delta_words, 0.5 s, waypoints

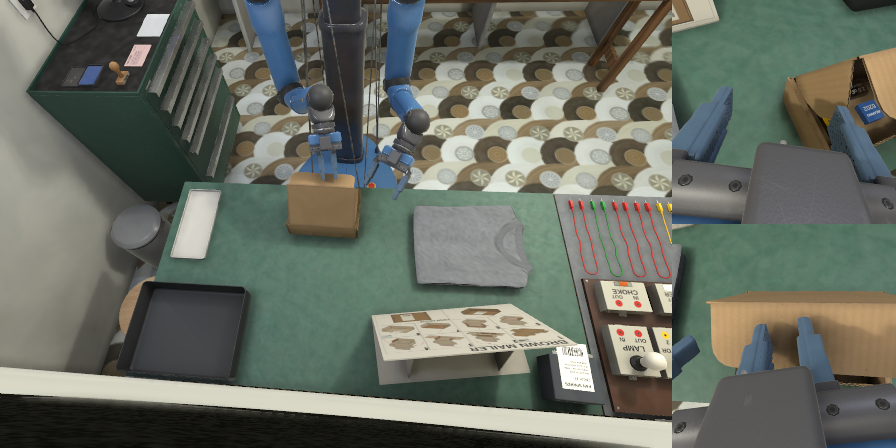R -72 885 604, 7 67 -74, -100 0 -10, 26. L 86 920 571, -49 48 -73, -83 1 56, 90. Base. Camera 1088, -5 90 44, 100 6 0

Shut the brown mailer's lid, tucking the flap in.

R down 1 near 1 tipaway 0 L left 6 up 10 near 85 tipaway 9 cw 33 tipright 3 B500500500
